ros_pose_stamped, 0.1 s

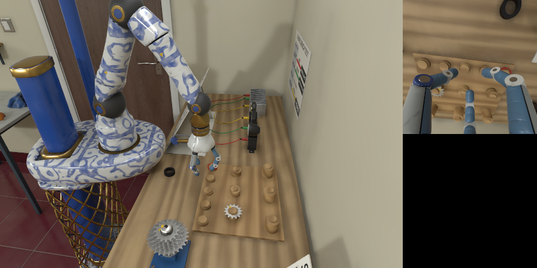R 382 -119 939, 0 -1 -100, 53 85 0, 51, tips 0 -34 147, 29 17 146, -29 17 147. Base. Camera 403 -838 1553, -2 84 -55, 100 0 -3
pose: {position: {x: 0.3823, y: -0.1186, z: 0.9390}, orientation: {x: 0.275, y: 0.961, z: -0.003, w: 0.003}}
gripper: {position: 0.0512}
thumb: {thumb_x: 0.0000, thumb_y: -0.0336, thumb_z: 0.1466}
index: {index_x: 0.0293, index_y: 0.0169, index_z: 0.1464}
middle: {middle_x: -0.0288, middle_y: 0.0167, middle_z: 0.1469}
base: {forward: 0.0000, left: 0.0000, turn_left: 0.000}

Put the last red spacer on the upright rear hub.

pose: {position: {x: 0.3996, y: -0.0716, z: 0.9268}, orientation: {x: 0.275, y: 0.961, z: -0.001, w: 0.003}}
gripper: {position: 0.0517}
thumb: {thumb_x: 0.0000, thumb_y: -0.0344, thumb_z: 0.1464}
index: {index_x: 0.0298, index_y: 0.0174, index_z: 0.1463}
middle: {middle_x: -0.0291, middle_y: 0.0169, middle_z: 0.1470}
base: {forward: 0.0001, left: 0.0000, turn_left: 0.000}
